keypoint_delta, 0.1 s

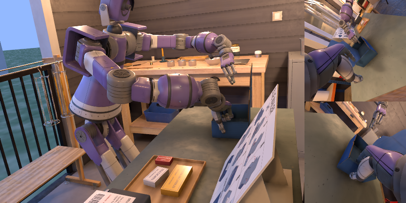R 234 421 976, 21 98 5, 41 -14 90, 15, tips 15 25 124, 15 69 125, 7 43 70, -10 40 65. L 352 316 1272, 29 92 -27, 38 15 91, 37, tips 15 -11 124, 15 -83 126, 7 -43 74, -10 -41 66. Base. Camera 468, -3 28 96, 99 11 0

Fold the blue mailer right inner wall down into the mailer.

R500502501497500495501499503t500499500i500500500m499501507r500500501 L500500500502502504499500496t500500500i500500500m500500500r500500500 B500500500
